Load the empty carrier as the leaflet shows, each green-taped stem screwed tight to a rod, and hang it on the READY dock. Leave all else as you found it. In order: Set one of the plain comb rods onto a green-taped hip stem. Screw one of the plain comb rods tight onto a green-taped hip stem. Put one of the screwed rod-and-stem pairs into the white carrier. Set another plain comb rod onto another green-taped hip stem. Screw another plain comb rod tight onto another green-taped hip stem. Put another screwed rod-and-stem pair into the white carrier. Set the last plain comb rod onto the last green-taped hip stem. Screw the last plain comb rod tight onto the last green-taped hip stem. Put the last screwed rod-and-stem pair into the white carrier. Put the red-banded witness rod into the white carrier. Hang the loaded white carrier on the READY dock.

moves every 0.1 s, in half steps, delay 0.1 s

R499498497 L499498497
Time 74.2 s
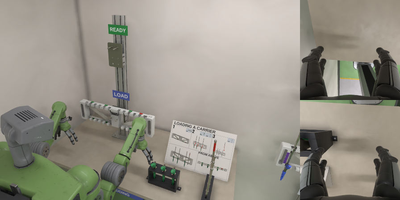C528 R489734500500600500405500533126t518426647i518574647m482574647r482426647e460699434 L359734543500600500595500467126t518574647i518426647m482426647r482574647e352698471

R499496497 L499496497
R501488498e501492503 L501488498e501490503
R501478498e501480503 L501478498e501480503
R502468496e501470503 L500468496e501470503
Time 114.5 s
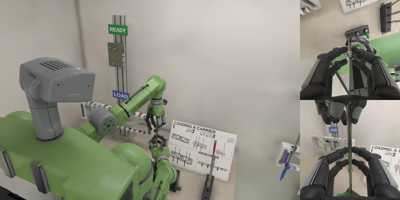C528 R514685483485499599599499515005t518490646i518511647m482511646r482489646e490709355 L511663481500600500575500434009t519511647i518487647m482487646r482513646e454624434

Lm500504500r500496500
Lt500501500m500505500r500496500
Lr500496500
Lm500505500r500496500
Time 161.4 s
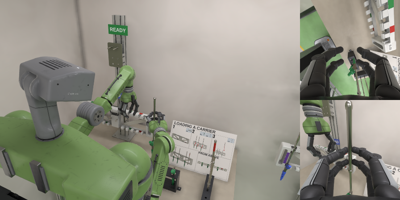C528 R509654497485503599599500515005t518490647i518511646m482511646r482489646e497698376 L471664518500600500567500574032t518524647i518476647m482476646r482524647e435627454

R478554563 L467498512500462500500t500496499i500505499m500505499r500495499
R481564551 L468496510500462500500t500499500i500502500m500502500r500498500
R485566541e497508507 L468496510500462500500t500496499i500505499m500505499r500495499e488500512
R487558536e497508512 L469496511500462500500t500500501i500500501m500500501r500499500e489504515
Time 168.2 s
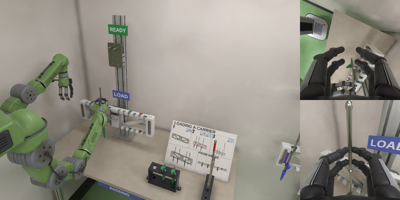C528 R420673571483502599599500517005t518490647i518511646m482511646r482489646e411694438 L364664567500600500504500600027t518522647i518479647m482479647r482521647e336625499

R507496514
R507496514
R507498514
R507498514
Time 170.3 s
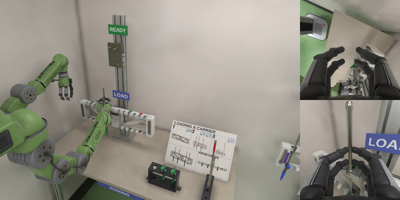C528 R423677578483502599599500517005t519490647i518511646m482511646r482489646e413691443 L364664567500600500504500600027t518522647i518479647m482479647r482521647e336625499

Ri500501500m500501500r500499500
Rt500499500i500501500m500502500r500499500
Rt500499499i500502499m500502499r500498499
Rt500498499i500502499m500502499r500498499
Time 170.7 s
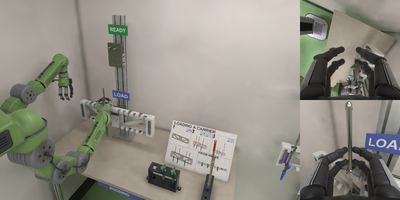C528 R423676578483502599599500517009t518488647i518513647m482513647r482487647e413691443 L364664567500600500504500600027t518522647i518479647m482479647r482521647e336625499

Rt500493500i500506500m500506500r500494500
R499500497t500494500m500505500r500495500
Rt500496500i500503500
Ri500501500m500501500
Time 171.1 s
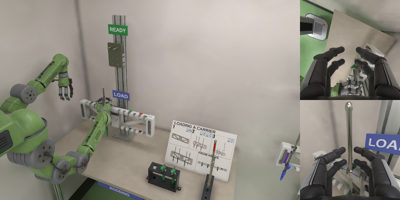C528 R423676578483502599599500517021t518481647i518518647m482518646r482482646e413691443 L364664567500600500504500600027t518522647i518479647m482479647r482521647e336625499

R500498489
R501498477
R505498463t500499500i500501500m500501500r500499500
R506498453
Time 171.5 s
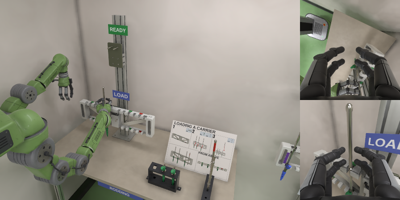C528 R424677575483502599599500517020t518481647i518518646m482518646r482482646e413692441 L364664567500600500504500600027t518522647i518479647m482479647r482521647e336625499

R510496439t500497500i500504500m500503500r500497500
R514498424i500503500
R523504414t500497500i500504500m500504500r500496500
R531510409
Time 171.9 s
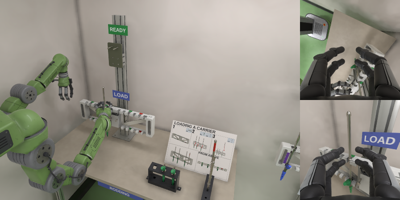C528 R427677559484502599599500516027t518478647i518522646m482521646r482479646e412699428 L364664567500600500504500600027t518522647i518479647m482479647r482521647e336625499

R542516409 L503498493500498500500
R551522413 L508498490500492500500
R557526415e504510474 L519498484500486500500e512506498
R560530419e499518454 L528498479500480500500
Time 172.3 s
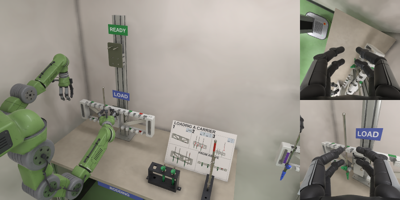C528 R438681541483502599599500517030t518477647i518523646m482523646r482477646e412704415 L366663566500600500499500600027t518522647i518479647m482479647r482521647e337625498

R560530417e498516458 L537500472500474500500
R562530418502500501500e498514462 L543498468502468501500e523502486
R561530419e499510467 L546496467500466500500e525504487
R561532419e501508472 L547496465500466500500e524504488
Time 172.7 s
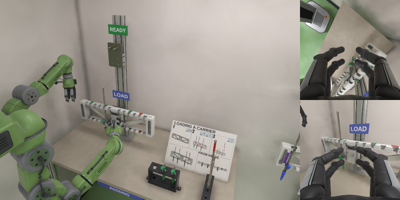C528 R449687526484501599599500516030t518477647i518523646m482523646r482477646e411706408 L374663561499600500480500598027t518522647i518479647m482479647r482521647e340626496

R561530419e503508477 L546496467500466500500
R561530419503500499500e506502492 L546498467500464500500e524502488
R559532420 L543498468501464498500e524500488
R560532419 L546498467501466498500e524496488
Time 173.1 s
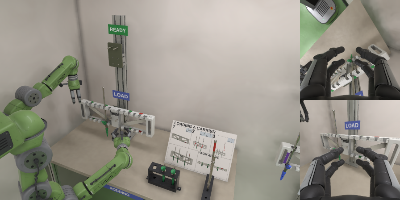C528 R464695507484500599599499516030t518477647i518523646m482523646r482477646e412708402 L386663554500600500452499588027t518522647i518479647m482479647r482521647e346626492

R560532419e510502496 L546498467500466500500e526498489
R561528421e512496496 L544496466500466500500e527500492
R557526424500500500500 L542498467498468499500e525502491
R549524434 L535498473498472499500
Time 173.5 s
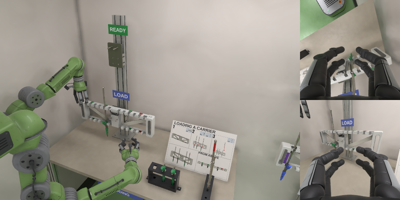C528 R475700492484500599599499516030t518477647i518523646m482523646r482477646e414708400 L395663548499600500434499575027t518522647i518479647m482479647r482521647e351625489

R538520449 L525498480501478498500
R525512465 L517498485501486498500
R513504479 L506500492500492500500
hold
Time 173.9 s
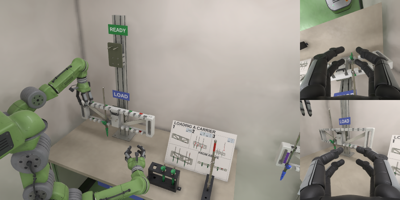C528 R483704483484500599599500516030t518477647i518523646m482523646r482477646e419707399 L401663544500600500424500565027t518522647i518479647m482479647r482521647e354625487

R499500497500502500500
hold
L497498497
L497498497
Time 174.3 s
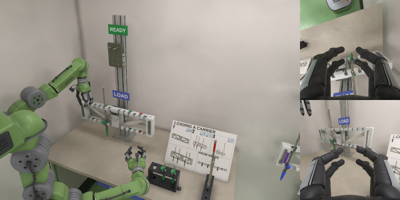C528 R484705482485500599599500515030t518477647i518523646m482523646r482477646e419708398 L401663544500600500424500564027t518522647i518479647m482479647r482521647e354624487

hold
hold
R496498500 L494498500
hold
hold
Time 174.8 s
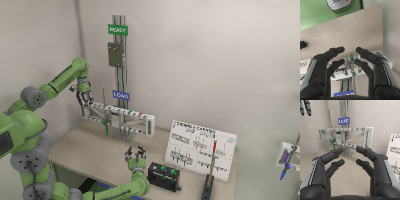C528 R484705483485500599599500515030t518477647i518523646m482523646r482477646e419708398 L401662544500600500424500565027t518522647i518479647m482479647r482521647e354624487

hold
hold
B500497500
B500491500
B500484500
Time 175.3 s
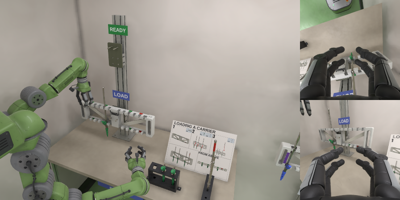C528 R484704482485500599599500515030t518477647i518523646m482523646r482477646e420708398 L401662544500600500424500565027t518522647i518479647m482479647r482521647e356624487

B499477500
B499471500
B500465500
B500460500
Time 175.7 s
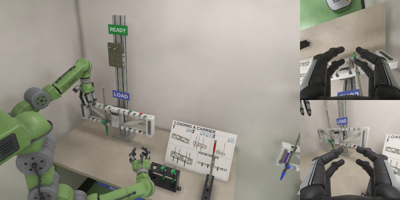C528 R493704478485500599599500515030t518477647i518523646m482523646r482477646e431708393 L410662540500600500424500565027t518522647i518479647m482479647r482521647e366624482

L502500496 B499456500
B499451500
B499447500
B499445501
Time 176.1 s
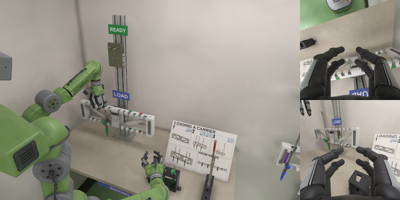C528 R509705472485500599599500515030t518477647i518523646m482523646r482477646e445708387 L426663534500600500424500565027t518522647i518479647m482479647r482521647e380624476

B499442500
B499440500
B499439500
B499440500
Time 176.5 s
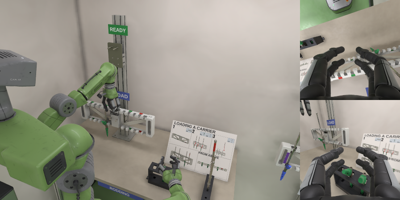C528 R535705461485500599599500515030t518477647i518523646m482523646r482477646e473708375 L452663522500600500424500564027t518522647i518479647m482479647r482521647e408624464

B499440500
B499442501
B499444501
B499446500
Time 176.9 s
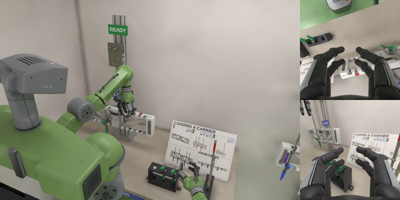C528 R558705451484500599599500516030t518477647i518523646m482523646r482477646e496708366 L475662513499600500423499564027t518522647i518479647m482479647r482521647e431624454

B500451500
B500454500
B499459500
B499464500
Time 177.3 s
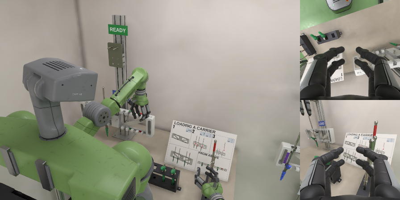C528 R575705444484500599599500516030t518477647i518523646m482523646r482477646e510708360 L492662505499600500423499564027t518522647i518479647m482479647r482521647e445624449

B500470500
B500476500
B500483500
B500489500
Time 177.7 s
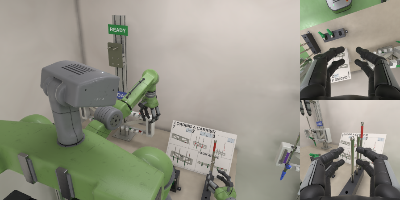C528 R588705438484500599599500516030t518477647i518523646m482523646r482477646e524708354 L506662500499600500423499564027t518522647i518479647m482479647r482521647e459624443

hold
hold
hold
hold
